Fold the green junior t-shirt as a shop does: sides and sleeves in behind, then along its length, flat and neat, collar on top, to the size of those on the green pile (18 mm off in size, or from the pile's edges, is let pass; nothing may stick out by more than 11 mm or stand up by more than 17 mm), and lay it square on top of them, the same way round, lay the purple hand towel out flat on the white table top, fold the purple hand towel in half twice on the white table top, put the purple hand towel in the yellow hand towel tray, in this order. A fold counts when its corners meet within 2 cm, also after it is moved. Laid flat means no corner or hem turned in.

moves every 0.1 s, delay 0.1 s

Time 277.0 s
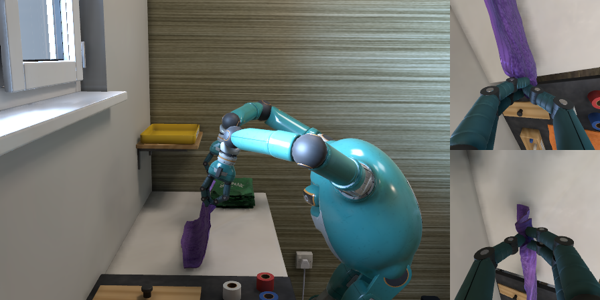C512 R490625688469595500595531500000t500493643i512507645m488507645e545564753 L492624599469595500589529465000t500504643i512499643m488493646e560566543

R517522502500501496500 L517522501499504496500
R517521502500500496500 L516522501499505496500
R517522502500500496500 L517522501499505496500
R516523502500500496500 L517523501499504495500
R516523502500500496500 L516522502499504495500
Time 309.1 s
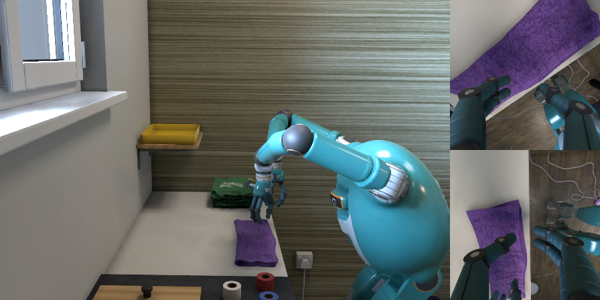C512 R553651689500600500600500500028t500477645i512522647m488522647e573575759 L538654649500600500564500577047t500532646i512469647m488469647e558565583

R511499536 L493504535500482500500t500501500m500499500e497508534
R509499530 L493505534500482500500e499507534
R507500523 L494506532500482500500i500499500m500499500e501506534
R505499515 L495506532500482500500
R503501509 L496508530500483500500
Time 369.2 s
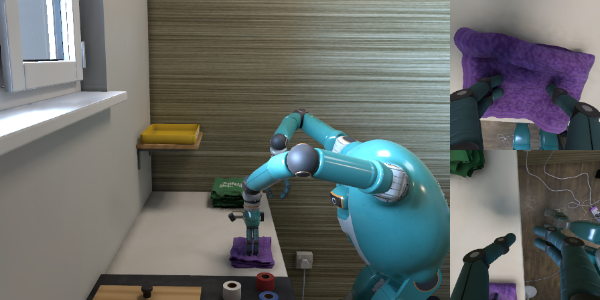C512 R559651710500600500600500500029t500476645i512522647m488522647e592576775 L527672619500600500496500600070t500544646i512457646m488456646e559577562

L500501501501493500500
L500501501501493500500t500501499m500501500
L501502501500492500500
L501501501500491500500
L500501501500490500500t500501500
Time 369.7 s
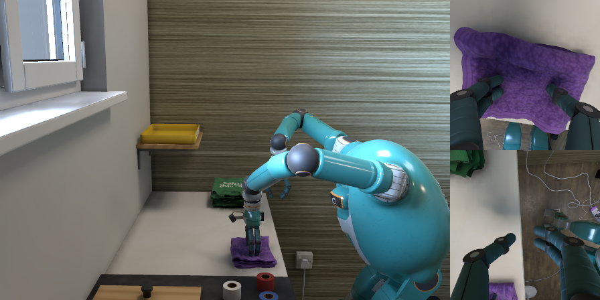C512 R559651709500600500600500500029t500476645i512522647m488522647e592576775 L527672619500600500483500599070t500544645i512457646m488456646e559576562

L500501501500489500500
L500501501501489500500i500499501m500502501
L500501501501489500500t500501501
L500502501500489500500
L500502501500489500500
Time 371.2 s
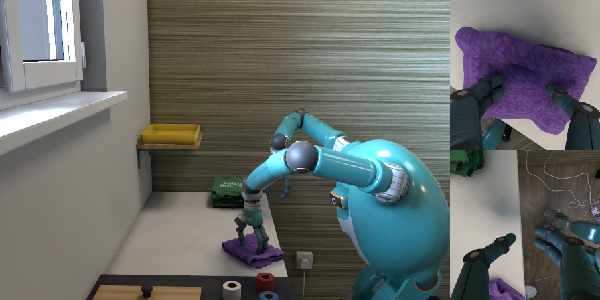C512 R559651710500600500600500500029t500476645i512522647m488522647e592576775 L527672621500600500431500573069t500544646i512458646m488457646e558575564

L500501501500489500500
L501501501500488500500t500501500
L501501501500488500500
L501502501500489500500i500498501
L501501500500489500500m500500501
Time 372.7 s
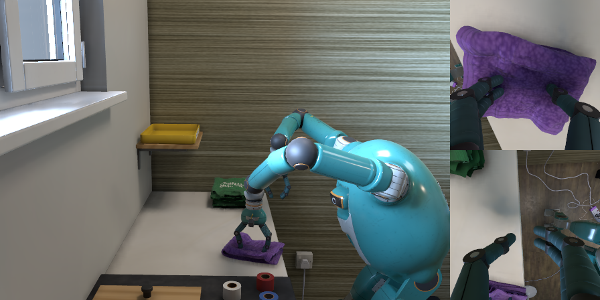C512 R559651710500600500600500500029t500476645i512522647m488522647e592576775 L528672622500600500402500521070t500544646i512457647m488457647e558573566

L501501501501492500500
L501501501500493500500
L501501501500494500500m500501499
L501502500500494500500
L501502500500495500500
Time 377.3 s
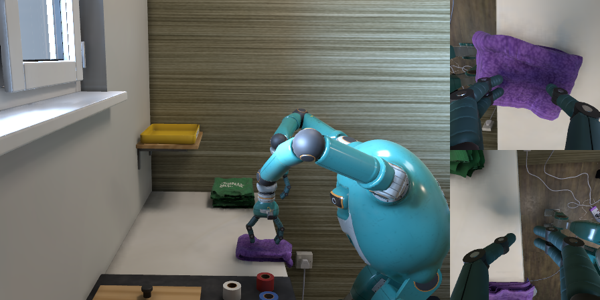C512 R559651709500600500600500500029t500476645i512522647m488522647e592576775 L539664622499600500400499494070t500544646i512456647m488457647e563565563

L505489499500502504500t500497500i500503500m500503500
L507489499500502504500t500499500i500501500m500501500
L508489499499502504500t500501500
L509490498499502504500t500501500i500501500
L508491498500501504500
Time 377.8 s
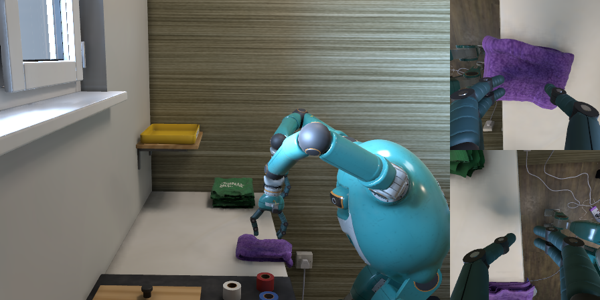C512 R559651709500600500600500500029t500476645i512522647m488522647e592576775 L542658622491600500400491498065t500541646i512459647m488459647e567560561

L507493498500501503500
L505495499500501502500
L503497499
hold
L501500500
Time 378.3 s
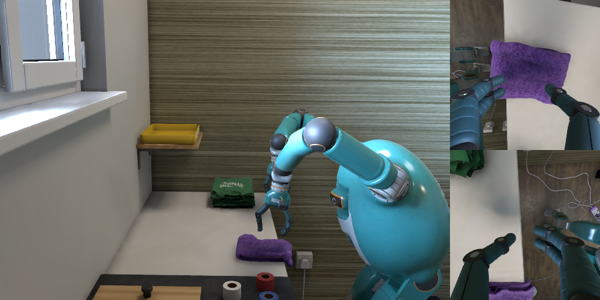C512 R559651710500600500600500500029t500476645i512522647m488522647e592576775 L545654621486599500401486499066t500542646i512459647m488459647e569557559

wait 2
B499500500
B493502500
B482505500
B469509500
B457512500
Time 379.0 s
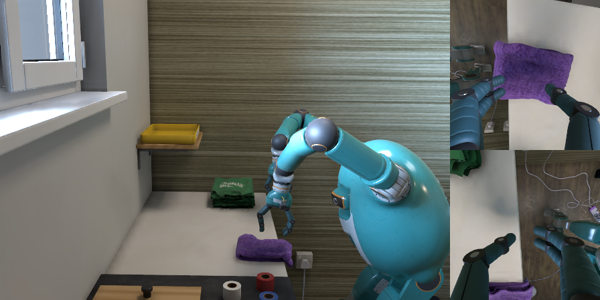C512 R562651709501600500600499500029t500476645i512522647m488522647e595576774 L548655620487599500401487499066t500542646i512459647m488459647e573557558

B448514500
B442516501
B440516501
B441516500
B445515500
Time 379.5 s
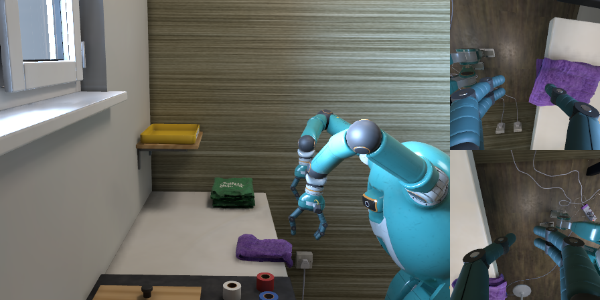C512 R594651700500600500600500501029t500476645i512522647m488522647e630576764 L580654611486599500401486499066t500542646i512459647m488459647e608557549

B452513500
B461511500
B473508500
B486504501
hold
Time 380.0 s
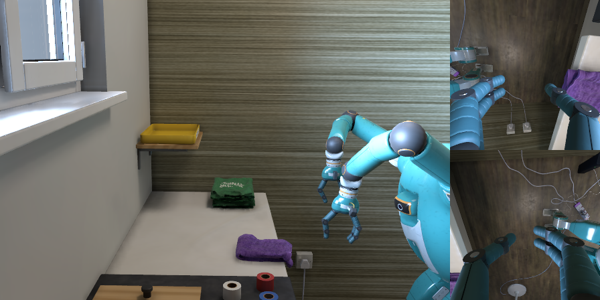C512 R616650694500600500600500501029t500476645i512522647m488522647e648576759 L602654605486599500401486499066t500542646i512459647m488459647e627557543

hold
hold
hold
hold
hold
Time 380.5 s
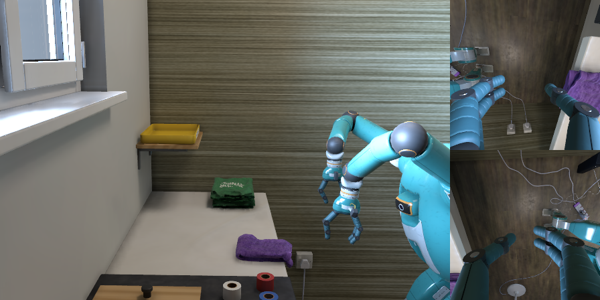C512 R616651694500600500600500501029t500476645i512522647m488522647e648576759 L602654605486599500401486499066t500542646i512459647m488459647e626557544

hold
hold
L499501501500500501500
L498502502500500503500
L497503503500500504500i500499500
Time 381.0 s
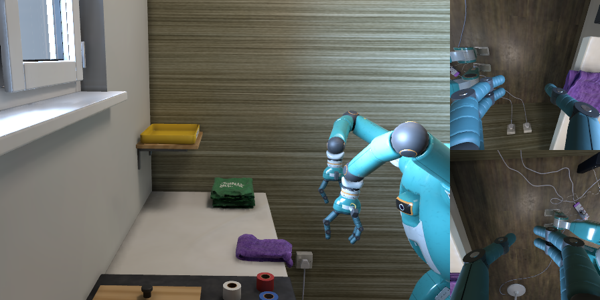C512 R616651694500600500600500501029t500476645i512522647m488522647e648576759 L602654605486599500401486499066t500542646i512459647m488459647e626557544

L495503503500500506500
L494504504500500507500t500501500m500499500
L493506505500500508500i500499500
L492507505500500510500t500502500i500498500m500498500
L491507506500500511500
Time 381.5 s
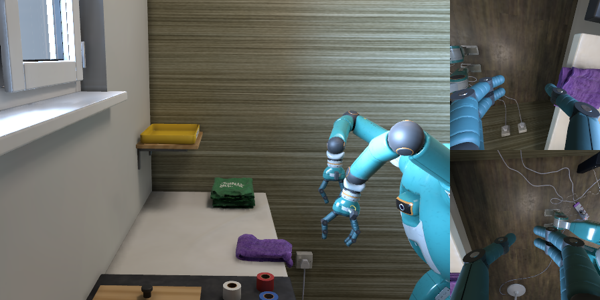C512 R616651694500600500600500501029t500476645i512522647m488522647e648576759 L598657607475597500403475499067t500542646i512459647m488459647e625557547

L490508507500500511500t500502500i500498500m500498500
L490508506500500511500
L490508506500500511500t500502500i500498500m500498500e492505515
L489508506500500512500
L489509506500500512500t500502500i500498500m500498500
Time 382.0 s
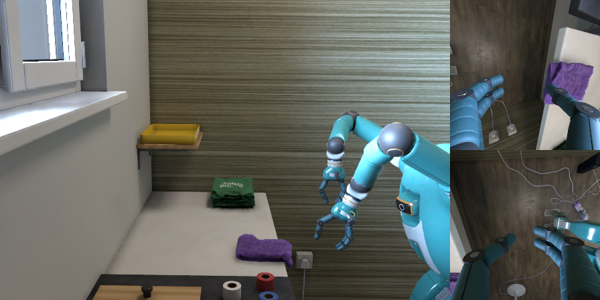C512 R616651694500600500600500501029t500476645i512522647m488522647e648576759 L593661611455589500411455499071t500545646i512457647m488457647e620559554

L489509506500500511500
L489509506500500512500t500502500i500498500m500498500
L488508506500500512500
L488509505500500512500t500502500i500498500m500498500
L488509505500500512500e491515517
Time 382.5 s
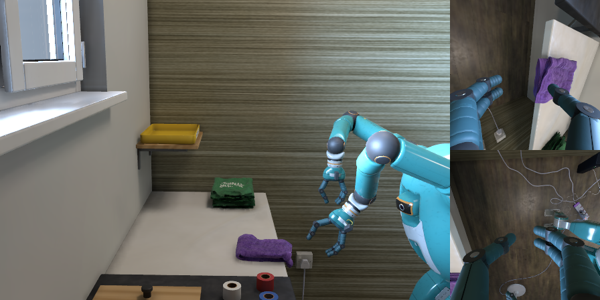C512 R616651694500600500600500501029t500476645i512522647m488522647e648576759 L585665614435576500424435499076t500547646i512454647m488454647e613569563

L488509505500500511500t500502500i500498500m500498500e492516518
L488509506500500511500
L487509505500500512500t500502500i500498500m500498500
L487510504500500512500
L487509505500500511500i500498500m500498500
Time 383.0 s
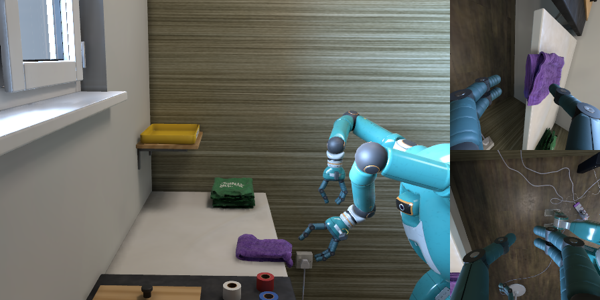C512 R616651694500600500600500501029t500476645i512522647m488522647e648576759 L579670617421562500438421500080t500549646i512452647m488453647e610577570

L487509505500500511500t500501500
L488508504500500511500t500501500m500498500
L489507503500500509500i500499500
L491507503500500507500t500501500i500499500e498512510
L493506502500500506500t500501500e499510510
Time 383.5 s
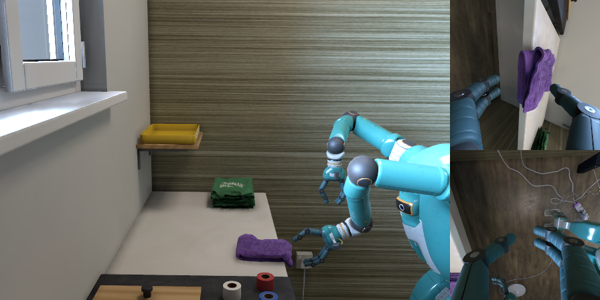C512 R616651694500600500600500501029t500476645i512522647m488522647e648576759 L572674619411545500455411500083t500550646i512451647m488450647e607589576

L495504502500500505500
L496502501500500503500
L498502500500500502500
hold
L499500500
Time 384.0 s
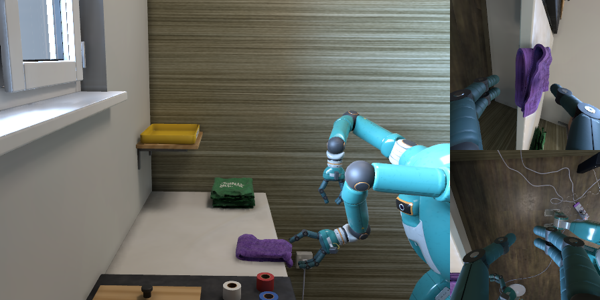C512 R616651694500600500600500501029t500476645i512522647m488522647e648576759 L569676620407537500463407500084t500551646i512450647m488450647e607593580

hold
L500500500
hold
L499500500
L498500500
L497500500
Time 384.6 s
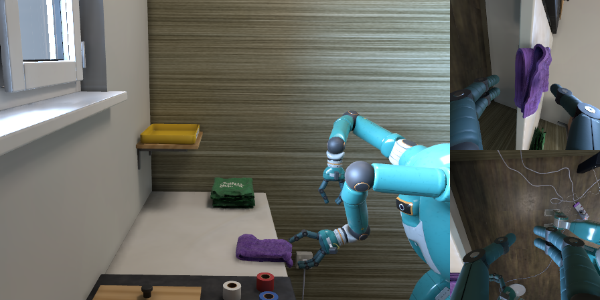C512 R616651694500600500600500501029t500476645i512522647m488522647e648576759 L568676620407537500463407500084t500551646i512450647m488450647e607593580

L495500500
L494500500
L494500499
L495500499
L495500500
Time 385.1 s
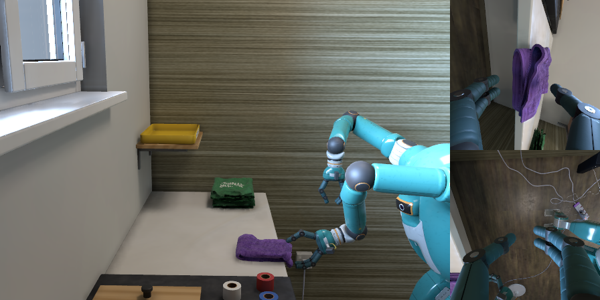C512 R616651694500600500600500501029t500476645i512522647m488522647e648576759 L566676620407537500463407500084t500551646i512450647m488450647e607593579

L494500500
L494500500
L494500500
L495500500
L495500500
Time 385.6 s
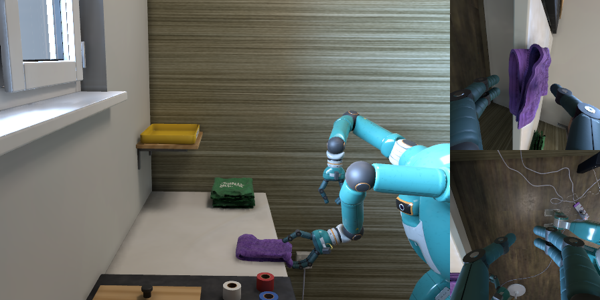C512 R616651694500600500600500501029t500476645i512522647m488522647e648576759 L562676620407537500463407500084t500551646i512450647m488450647e607593578

L494500500
L494500500
L494500500e500496501
L495500500
L495500500
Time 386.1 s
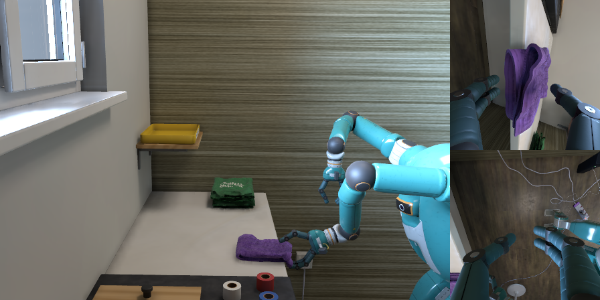C512 R616651694500600500600500501029t500476645i512522647m488522647e648576759 L559676620407537500463407500084t500551646i512450647m488450647e607592578

L494500499
L494500499
L495500500
L495500500
L494500500
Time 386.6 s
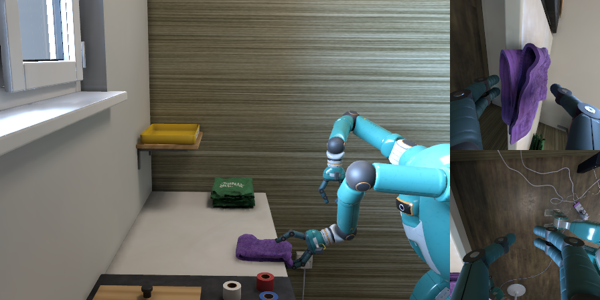C512 R616651694500600500600500501029t500476645i512522647m488522647e648576759 L556676620407537500463407500084t500551646i512450647m488450647e607592577

L494500500500501499500
L494500500
L495499499500500500500
L497500500
L498500500
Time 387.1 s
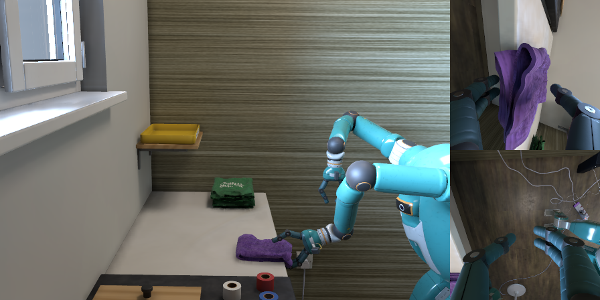C512 R616651694500600500600500501029t500476645i512522647m488522647e648576759 L553676619407538500462407500084t500551646i512450647m488450647e607592576

hold
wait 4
L500499500
L500498500
L501497500500500501500
L502497500t500499500i500501500m500501500
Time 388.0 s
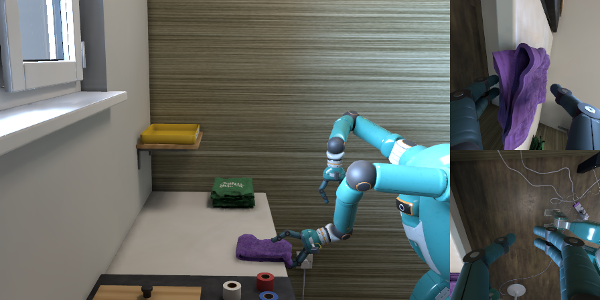C512 R616651694500600500600500501029t500476645i512522647m488522647e648576759 L553675619407538500462407500084t500551646i512450647m488450647e607592576

L503498501t500496500i500503500m500503500
L503498501t500493500i500505500m500505500
L504498500e501495504
L503498499500500499500i500504500m500504500e501495502
L503498500t500496500i500504500m500504500
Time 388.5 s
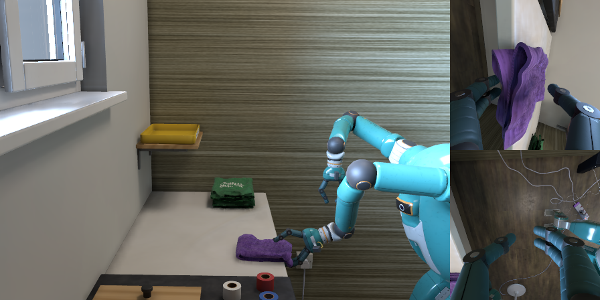C512 R616651694500600500600500501029t500476645i512522647m488522647e648576759 L555674619407537500463407500075t500545646i512453647m488453647e607590577

L503498500500500499500t500504500i500501500m500501500
L503497500500500499500t500503500i500499500m500499500
L503497500500500498500t500503500i500499500m500499500
L503497500m500500499
L502497500500500498500t500499500i500501500m500501500
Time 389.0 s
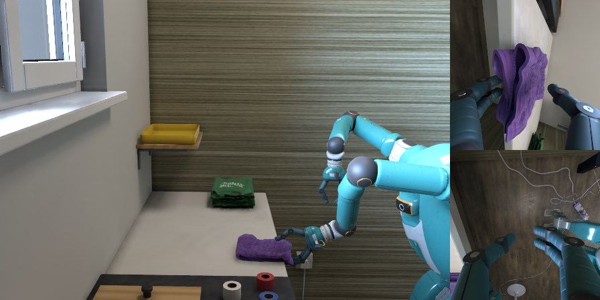C512 R616651694500600500600500501029t500476645i512522647m488522647e648576759 L556672619408540500460408500075t500547646i512454647m488454647e607588576

L501497500t500498500i500502500m500502500
L500497500500500498500t500500499i500501500
L500497500500500498500t500498500i500502500m500502500
L500497500500500498500t500499500i500501500m500501500
L500498500500500498500t500498500i500502500m500502500
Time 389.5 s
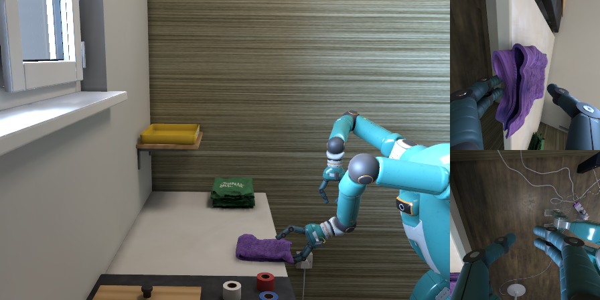C512 R616651694500600500600500501029t500476645i512522647m488522647e648576759 L557671619409542500458409500073t500546645i512455647m488456647e608586575

L499498500500500498500t500499500i500501500m500501500
L498497500500500498500t500498500i500501500m500501500
L497497500t500494500i500504500m500504500
L497497500500500498500t500496500
L497497500t500497500
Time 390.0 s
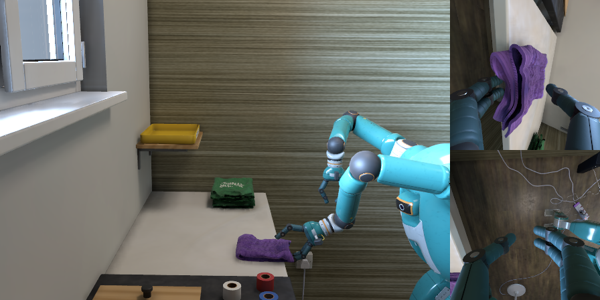C512 R616651694500600500600500501029t500476645i512522647m488522647e648576759 L556670619411546500454411500066t500541645i512458647m488458647e608583573

L496497500500500498500i500501500m500501500
L497499500500500498500t500498500i500501500m500501500
L497498500500500498500t500494500i500504500m500504500
L498499500t500497500
L499499500500500499500t500497500
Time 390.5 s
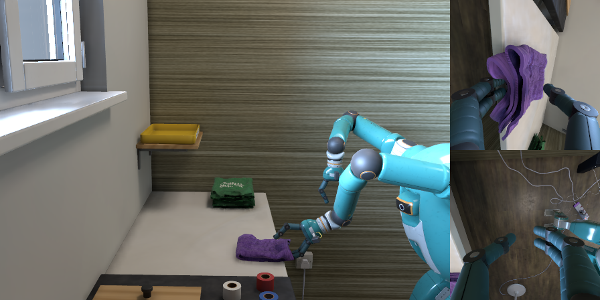C512 R616651694500600500600500501029t500476645i512522647m488522647e648576759 L554668619413549500451413500059t500537645i512461647m488462647e609581572

L499500500t500501500
hold
hold
L501500500
L502500500
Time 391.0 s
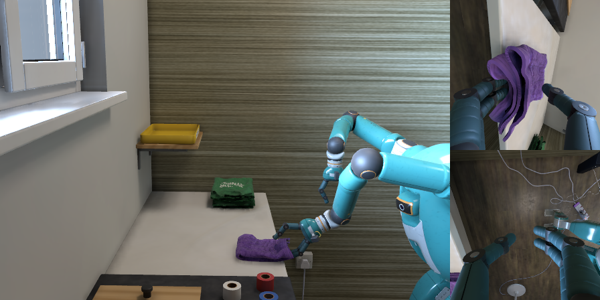C512 R616651694500600500600500501029t500476645i512522647m488522647e648576759 L554668619413550500450413500057t500537645i512463647m488464647e609581572

L503500500
L504500500e501496504
L505501500e500499503
L505501500e500500503
L505502499e500500502
